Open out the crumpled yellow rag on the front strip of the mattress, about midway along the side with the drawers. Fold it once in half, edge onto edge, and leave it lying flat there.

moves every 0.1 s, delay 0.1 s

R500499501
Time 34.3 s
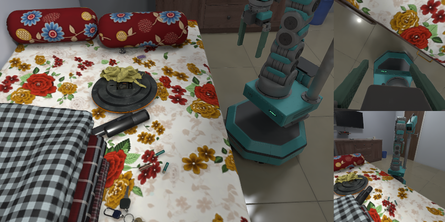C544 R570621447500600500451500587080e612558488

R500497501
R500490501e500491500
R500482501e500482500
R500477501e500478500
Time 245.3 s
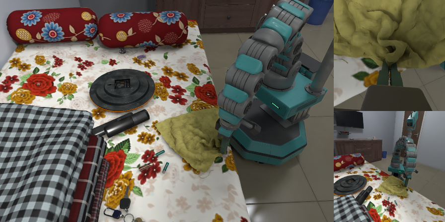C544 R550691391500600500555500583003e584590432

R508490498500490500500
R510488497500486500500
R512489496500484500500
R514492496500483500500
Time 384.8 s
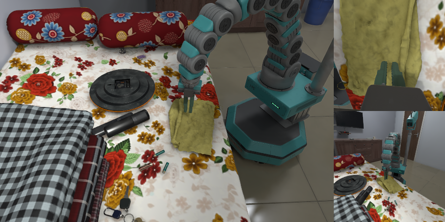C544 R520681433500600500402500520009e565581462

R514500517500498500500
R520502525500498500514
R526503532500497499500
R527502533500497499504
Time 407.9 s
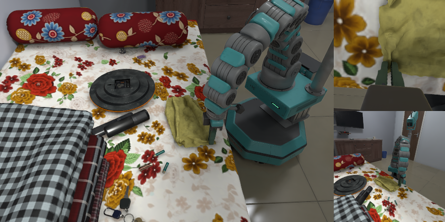C544 R540692403500600500496500600006e579590438

hold
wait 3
R501502501500500500494
hold
R500502501500500500494
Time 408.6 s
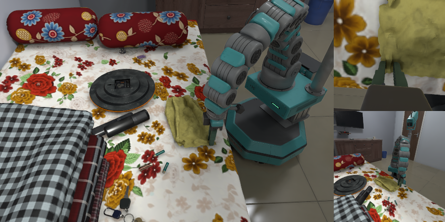C544 R540692403499600500496500600015e579589438

R500501501
R501501501500500500495
R501501501500500500503
R500502501500500500505
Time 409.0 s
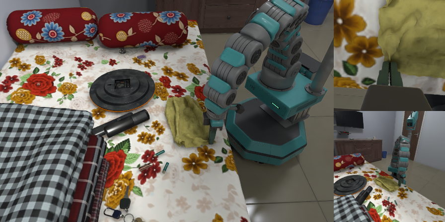C544 R540692403499600500496500600003e579589438

hold
R501502501500500499495
hold
R500501501
hold
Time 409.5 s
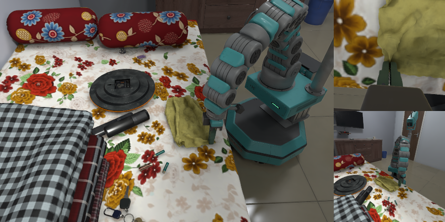C544 R540692403500600500496500600002e578590438

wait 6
R500495502
R498489503
R495480506499500501500
R491473509
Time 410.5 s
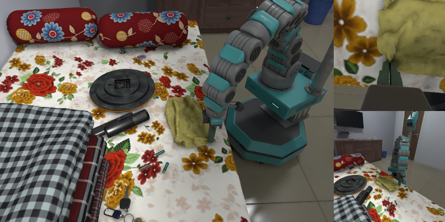C544 R539689404500600500496500600002e578588439

R487471511
R485474512
R488481510
R492487507
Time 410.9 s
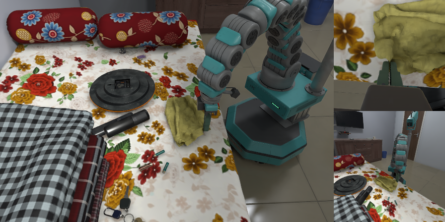C544 R534678409500600499496501600002e577583445

R496493504
hold
hold
hold
hold
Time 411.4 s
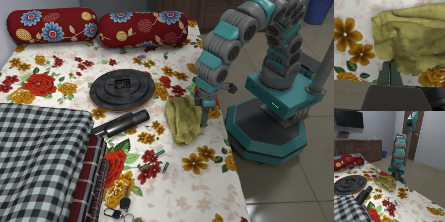C544 R532676410499600500496500600002e576581446

R500502501500498500500
R500505501500496500500
R499509502500492499500
R498513502500489499500
R496516503500486500500
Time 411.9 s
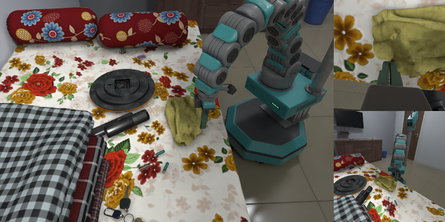C544 R532678410500600500489500599002e574583446

R496518504500484500500
R496517505500485500500
R496514505500487500500
R497509504500491501500
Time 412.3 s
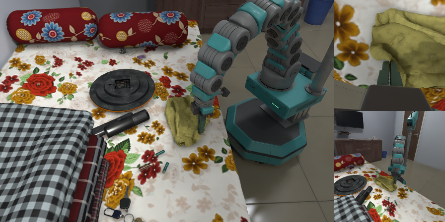C544 R530686411501600500468500595002e571586445

R499506502500495501500
R500502501500497500500
hold
hold
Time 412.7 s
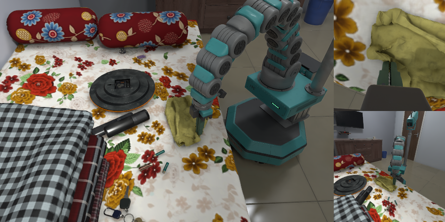C544 R529689412500600501459500591002e570588445

R500502502
R499504503499500500500
R499505503
R499505503
